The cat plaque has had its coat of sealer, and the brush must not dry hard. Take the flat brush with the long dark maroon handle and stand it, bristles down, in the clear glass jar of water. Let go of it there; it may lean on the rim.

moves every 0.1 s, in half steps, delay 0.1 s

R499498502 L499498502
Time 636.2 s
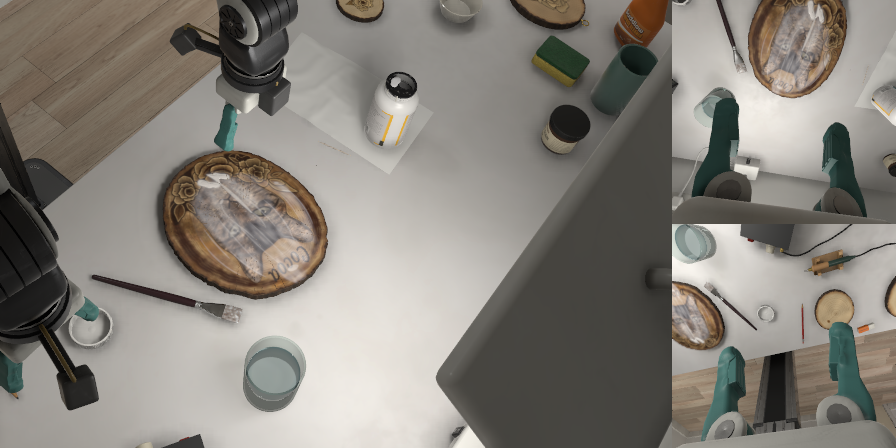C560 R461673308500600500438500421072e414582358 L503694389500600500562500579072e465582424

L481512495498498499500
L454536485498494496496
L430556473498488493500
L418566469496486492492
L412572467495486491500
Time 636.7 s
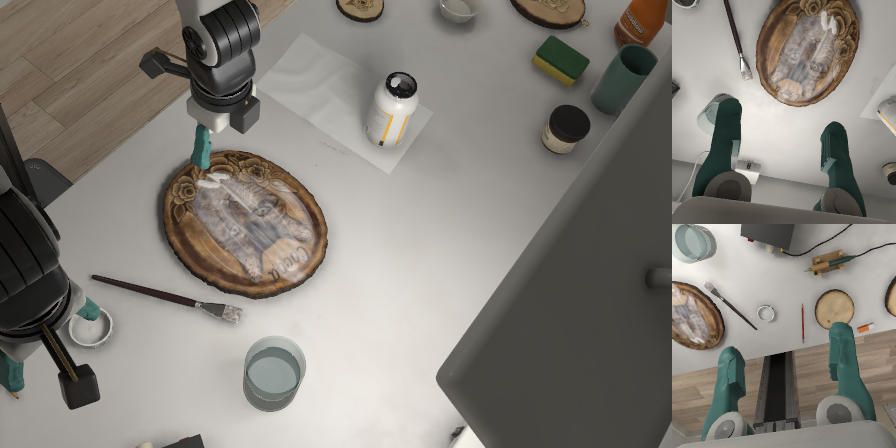C560 R462673308500600500438500421072e414582358 L493702385503600499557499582064e463584419

L410574469495486491491
L415574470495486491500
L418576469495486491490
L422578470495484491500
L425582470495484491489
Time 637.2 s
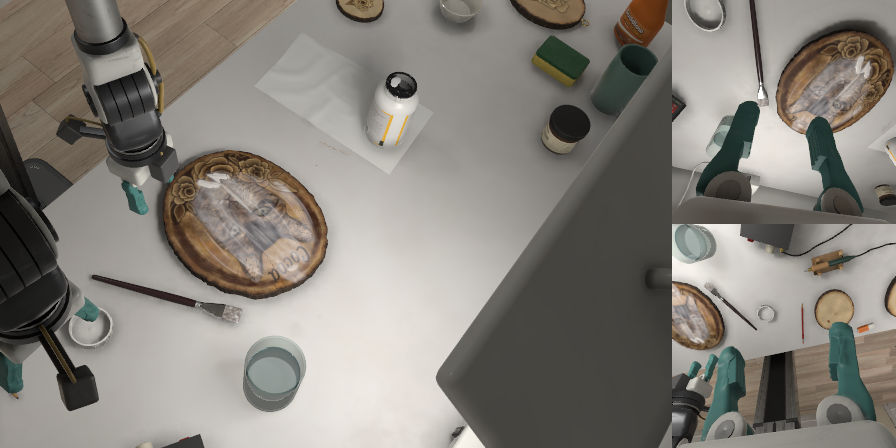C560 R461673308500600500438500421072e414582358 L470724376512599496545498589041e447599398

L429588471495482491500
L438594472493482489500
L453598476494482488500
L469598478494482488500
L487584485493482489500
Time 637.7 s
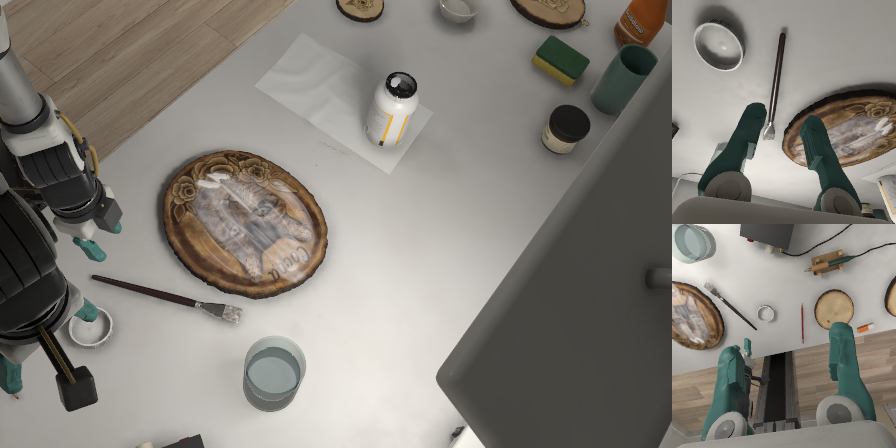C560 R461673308500600500438500421072e414582358 L457747369522597495531498595030e430618389

L501564493493486492500
L505540496495492496500
hold
hold
hold
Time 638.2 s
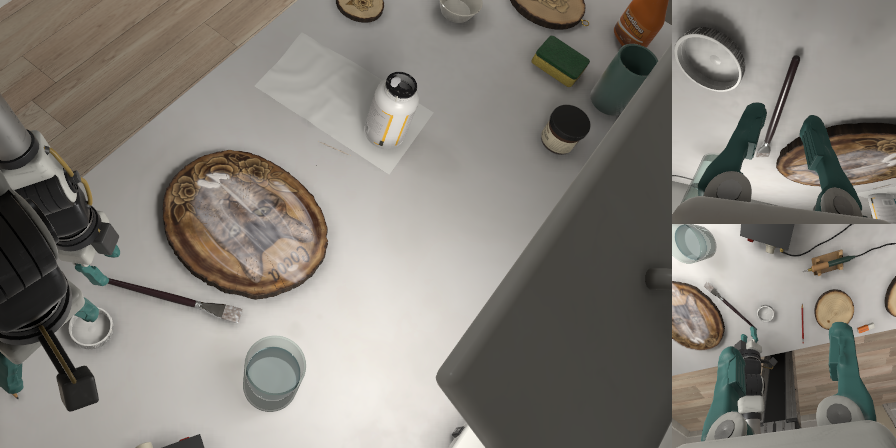C560 R461673308500600500438500421072e414582358 L456759367527596494523500597030e422635388

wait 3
L500498503
L499498504
L499498504
hold
hold
L525516497
L549534492
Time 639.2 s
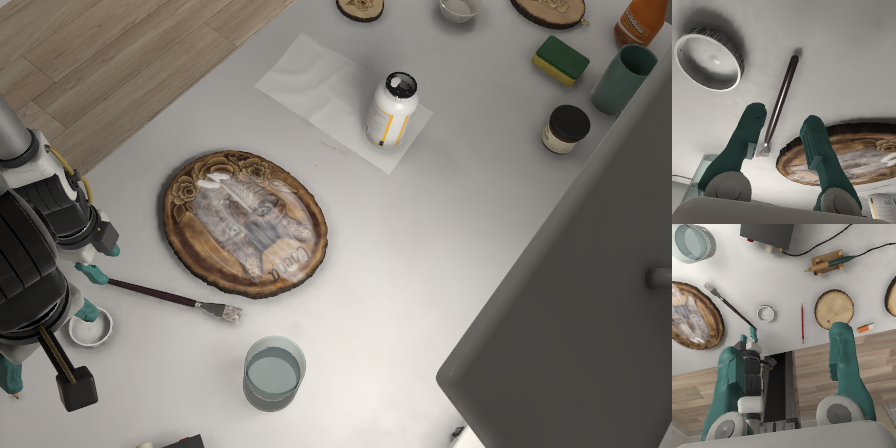C560 R461673308500600500438500421072e414582358 L456759367527596494523500597030e422635388

L557548491
L549548492
L534544496
L521536499500500497492
L510522500
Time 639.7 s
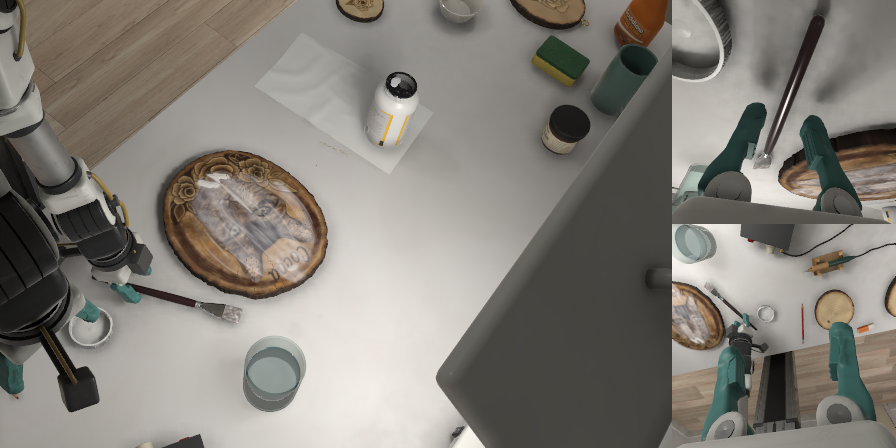C560 R462673308500600500438500421072e414582358 L468770365526596494523500597030e432648389

L502510501
hold
hold
hold
L502502504500500500490
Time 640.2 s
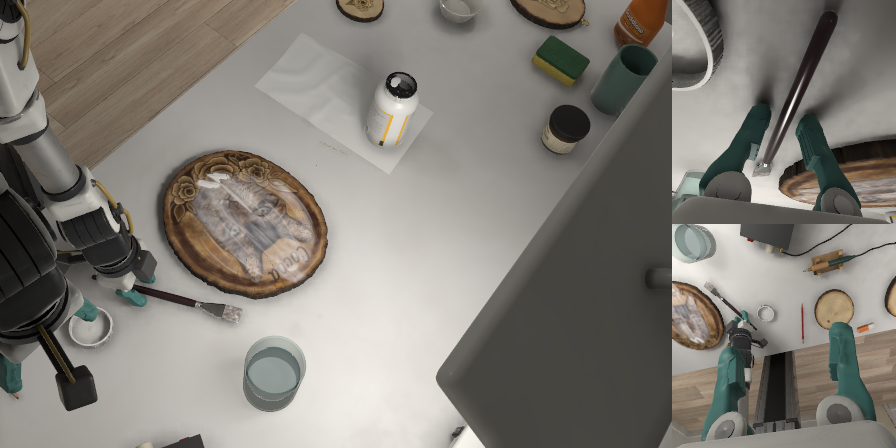C560 R461673308500600500438500421072e414582358 L469773364528596494523500597023e432651390

L502502504500500500490
L500500503500500500487
hold
hold
hold
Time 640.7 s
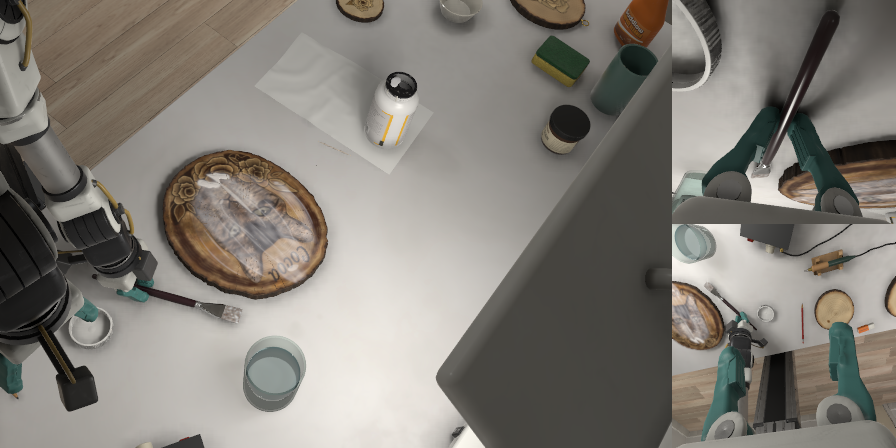C560 R461673308500600500438500421072e414582358 L469773364527596494523500597008e432652390

hold
hold
L503468500498498503500
L505438496495494506500
L506426492490488513500
L509428489484480518500
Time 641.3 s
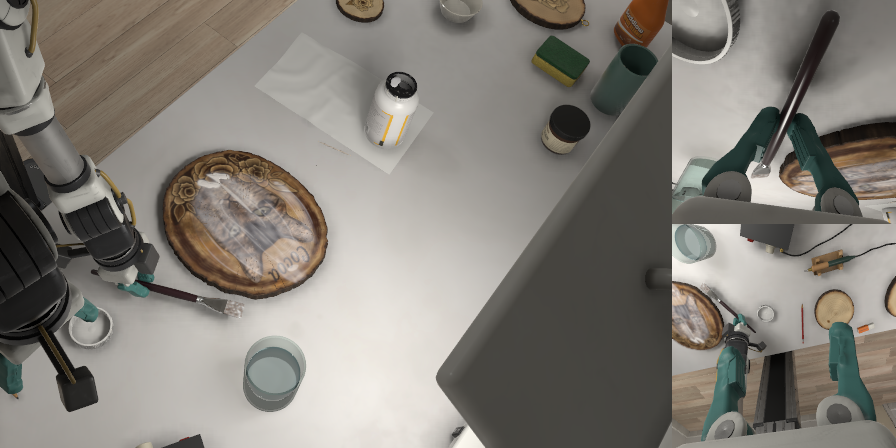C560 R461673308500600500438500421072e414582358 L470765364525597492520503598008e434645388

L513428483480476523500
L519428479478476526500
L521428476478476526500
L525428471478476526500
L527430468478476526500
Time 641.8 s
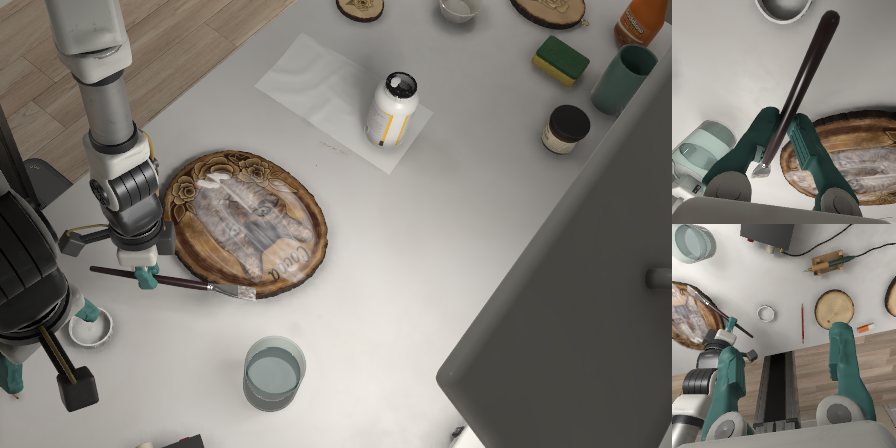C560 R462673308500600500438500421072e414582358 L473748358509597479497522598008e457624392

L530432465478474526500
L532434462476474524500
L532436462476476524500
L536438460476476524500
L536442460478476526500
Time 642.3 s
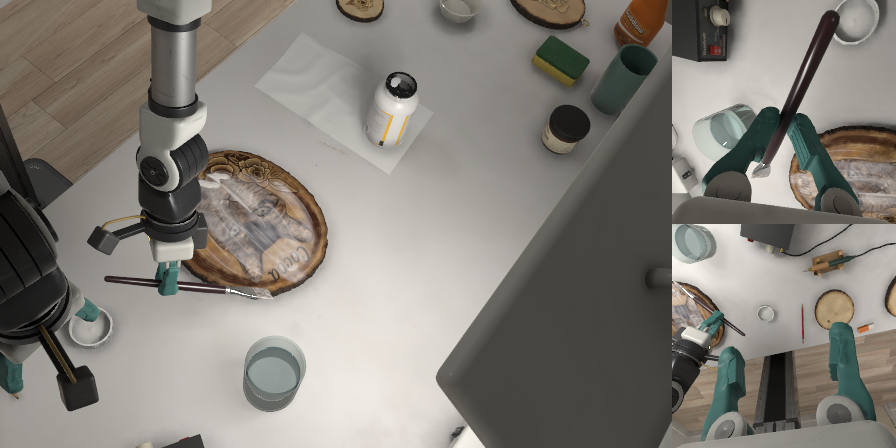C560 R461673308500600500438500421072e414582358 L482730348494591459467537587008e480615409

L537446458476476524500
L536448457476476524500
L537452458476474524500
L537456458476474524500
L536460460476474524500
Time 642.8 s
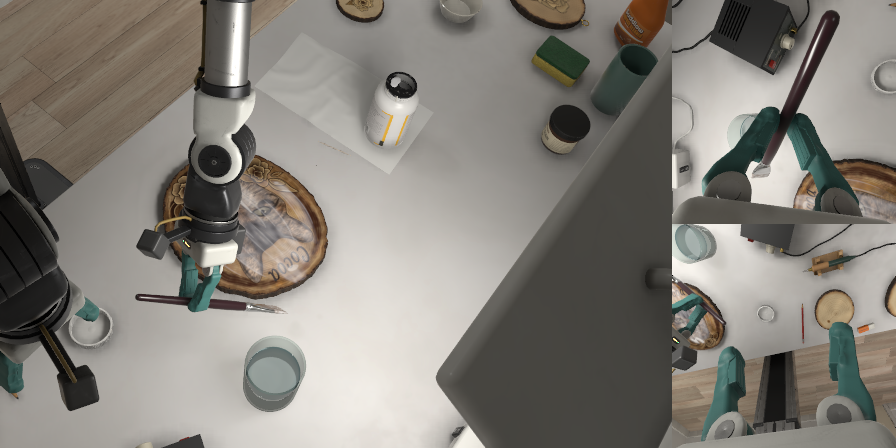C560 R462673308500600500438500421072e414582358 L491719337487580441444542571008e488618419

L535464461477476523500
L535468461479476524500
L534474463479476524500
L531480466477476523500
L527484468478476521500
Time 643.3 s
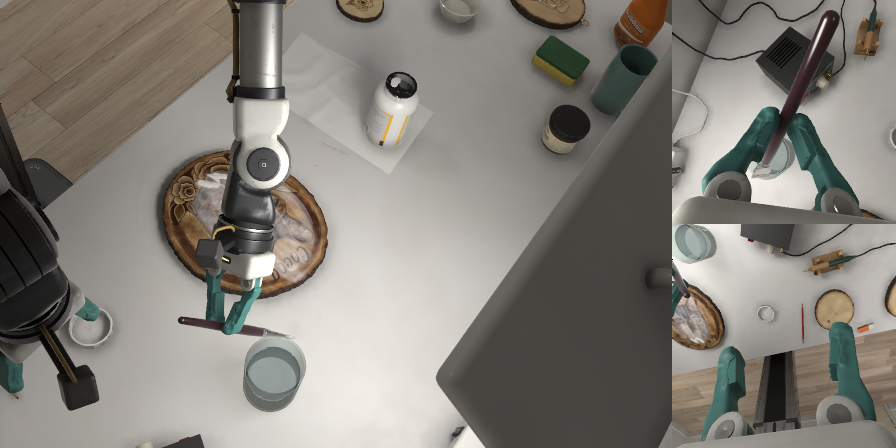C560 R462673308500600500438500421072e414582358 L501710326486563423420538546008e494629426

L521488476481480518500
L514494485487486513500
L506498495492492507500
hold
hold
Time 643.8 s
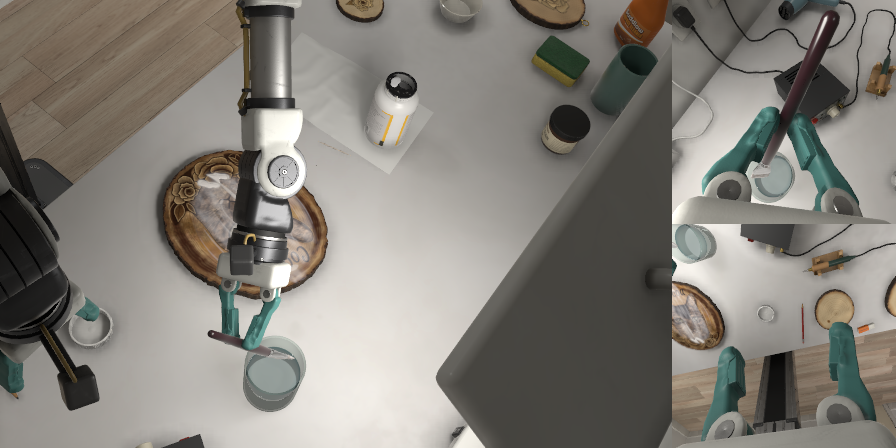C560 R462673308500600500438500421072e414582358 L505709322489553416412534533008e495637429

L497498500
hold
L499516502
L501550506
L502576507
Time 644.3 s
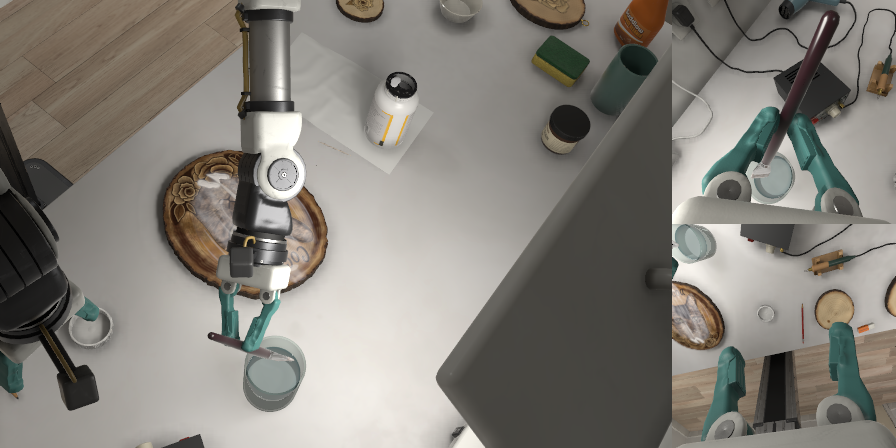C560 R461673308500600500438500421072e414582358 L505714322489553416412534533008e494641428

L504590505
L505586506
L505576506
L505558506
L504544505
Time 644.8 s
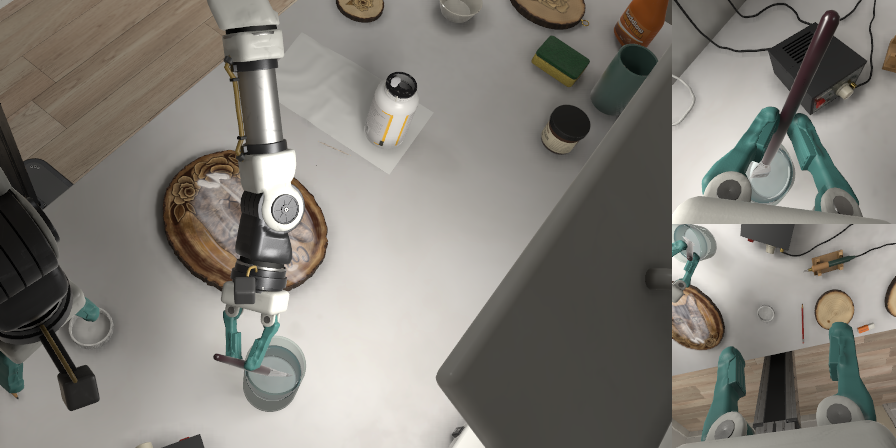C560 R462673308500600500438500421072e414582358 L507734323488553416412534534008e487658423

L502526504
hold
hold
hold
hold
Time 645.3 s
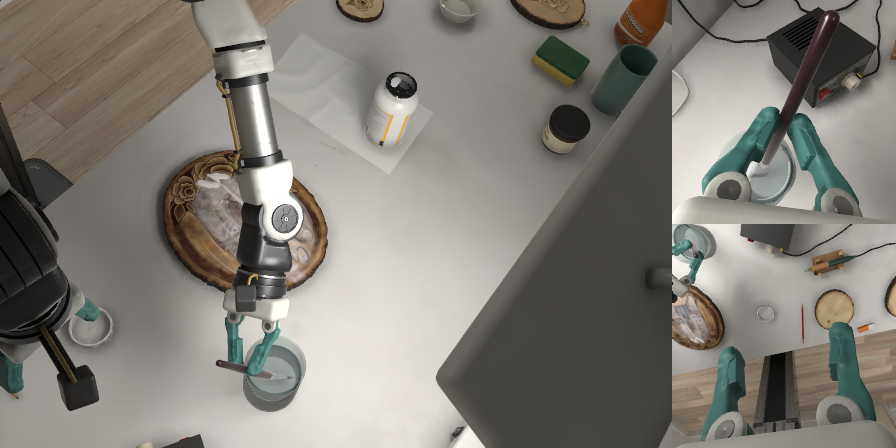C560 R462673308500600500438500421072e414582358 L507738323489553416412534533008e484661421

hold
L496496502
hold
L496496502
hold
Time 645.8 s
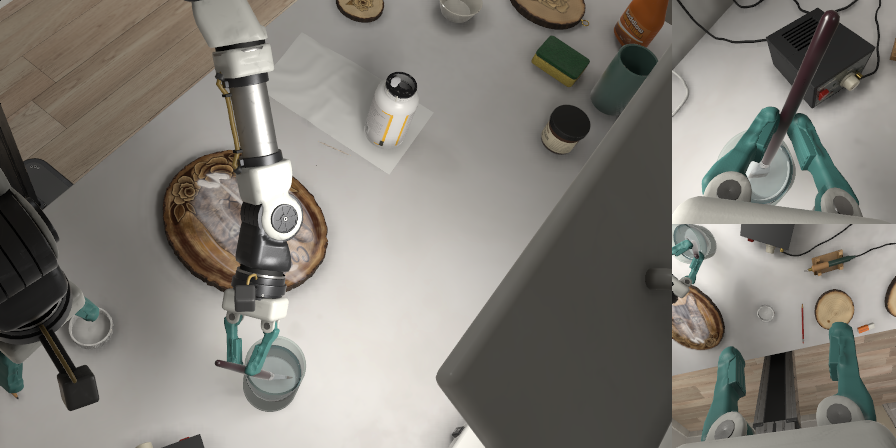C560 R462673308500600500438500421072e414582358 L507738323489553416412534533008e484661422

hold
hold
L498498503500500500540
L498498503500500500540
L499498502500500500540
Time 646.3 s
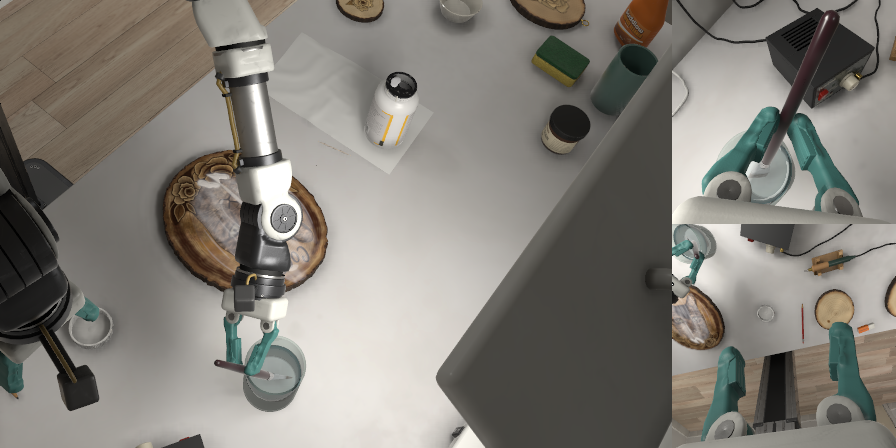C560 R462673308500600500438500421072e414582358 L507738323489553416412534533008e484661422

L499496502500500500540
L498496503500500500540
L498496503500500500534
hold
L499498502
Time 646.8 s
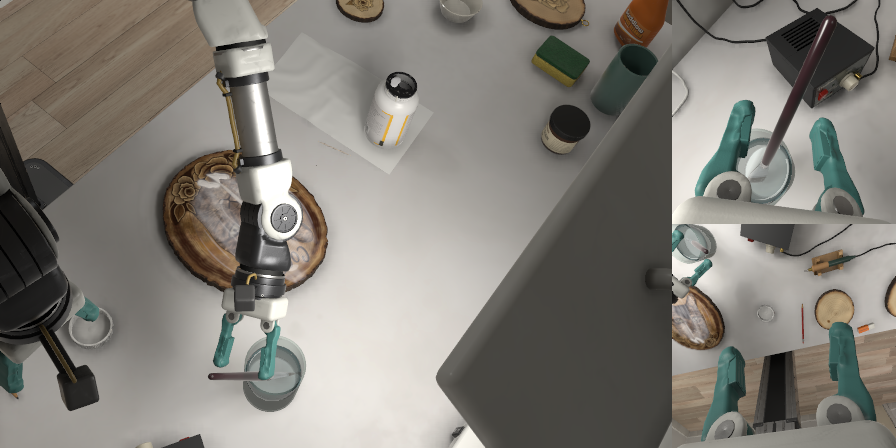C560 R462673308500600500438500421072e414582358 L507737323489553416412534533048e484660422

hold
hold
hold
hold
L499488514500500500516
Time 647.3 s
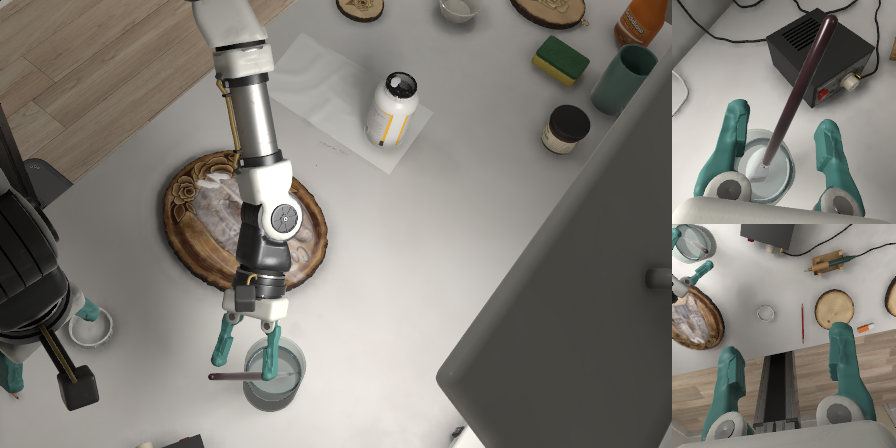C560 R462673308500600500438500421072e414582358 L507738323489553416412534533056e484661421

L502472537
L507452556
L507438566
L507428566
L505420562
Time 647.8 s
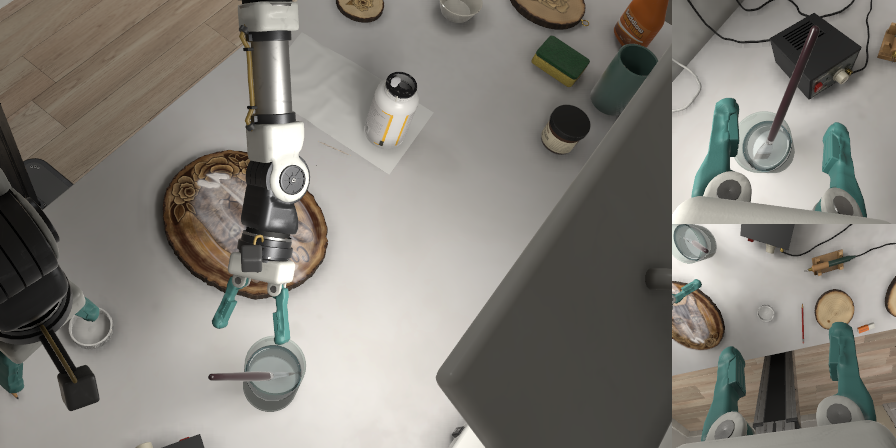C560 R462673308500600500438500421072e414582358 L509726336489553416412534533072e496649438

L504422551
L502432540
L499452524
L499476512
hold
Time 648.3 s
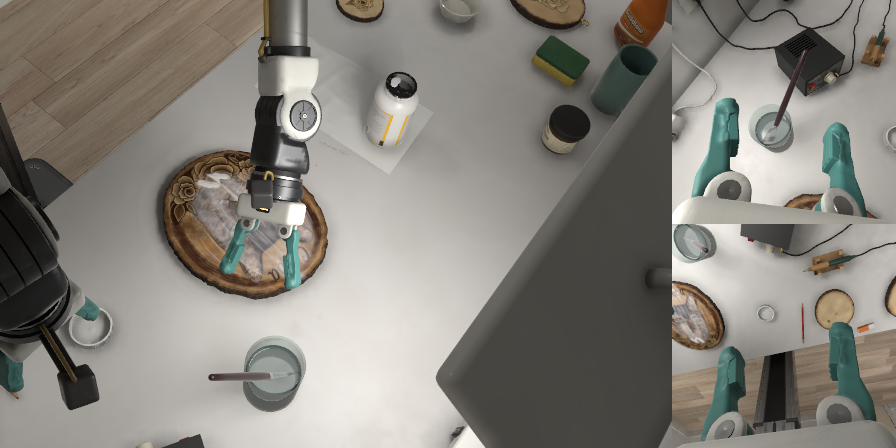C560 R462673308500600500438500421072e414582358 L509712344489554416412534533072e500637448

hold
hold
hold
hold
hold
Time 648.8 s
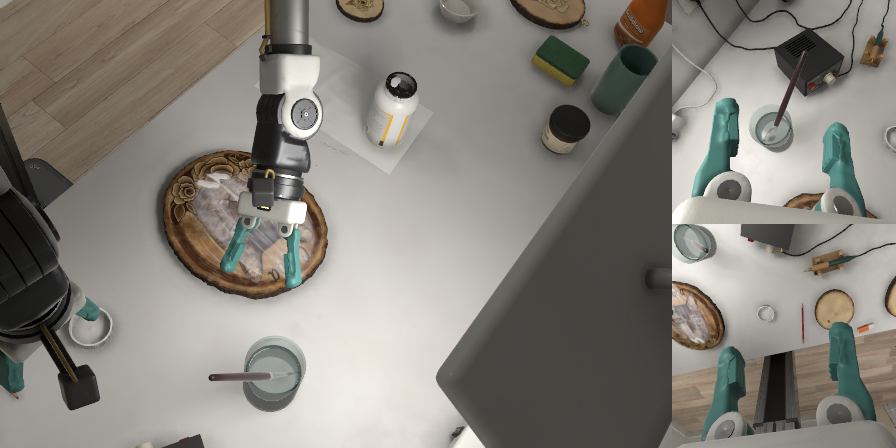C560 R462673308500600500438500421072e414582358 L509712344489554416412533533072e500636449

hold
hold
hold
hold
hold
